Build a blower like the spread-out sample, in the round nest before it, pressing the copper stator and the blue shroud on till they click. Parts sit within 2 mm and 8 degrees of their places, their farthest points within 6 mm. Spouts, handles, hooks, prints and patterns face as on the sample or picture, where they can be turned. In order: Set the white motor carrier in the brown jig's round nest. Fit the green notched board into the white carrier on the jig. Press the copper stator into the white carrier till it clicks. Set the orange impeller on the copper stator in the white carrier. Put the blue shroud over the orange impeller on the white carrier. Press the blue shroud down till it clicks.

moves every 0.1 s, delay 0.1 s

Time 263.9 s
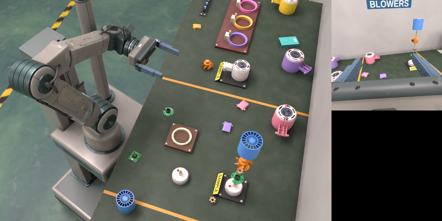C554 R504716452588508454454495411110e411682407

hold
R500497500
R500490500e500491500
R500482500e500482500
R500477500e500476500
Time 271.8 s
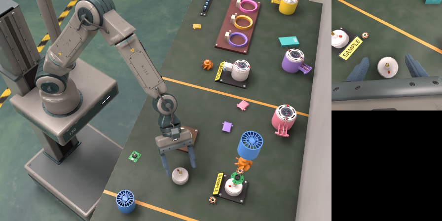C554 R513770381524572434406500466079e448674467

R499524500
R500518500
R500510500
R500505500500500500474
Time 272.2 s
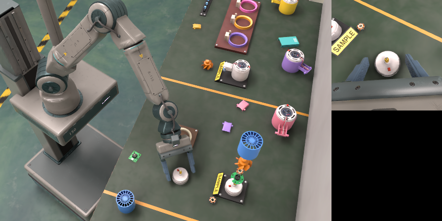C554 R513780381523572434406500466079e456680470

hold
hold
hold
R500499500500499500500
R500495500500495500500
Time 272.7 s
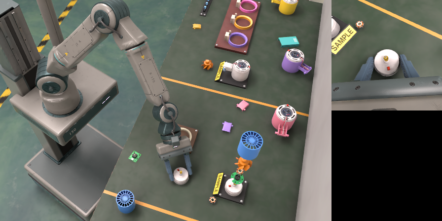C554 R513781381523571434406500466056e457681471

R500489502500490500500
R501481509500483500500
R502476518500476500500
R501479527501471500500
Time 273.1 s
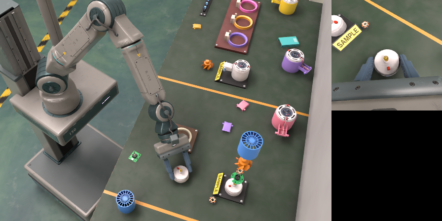C554 R514777383532571438411500454056e453678471

R501485533501470500500e476483509
R501491536500470500500e480487509
R502494538500471500500
R501498538500471500500
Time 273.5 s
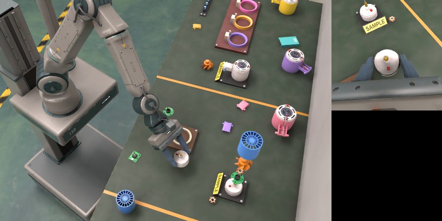C554 R514770395554572455436500423056e443671474

R501499537500471500500
R501502538500470500500
R501504537501471500500
R500507531501475500500
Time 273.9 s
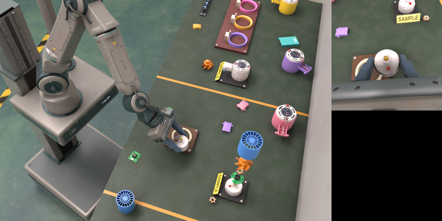C554 R515770410567572480472499404056e437667473

R500508524500480500500
R500508515500487500500
R500506507500492500500
hold
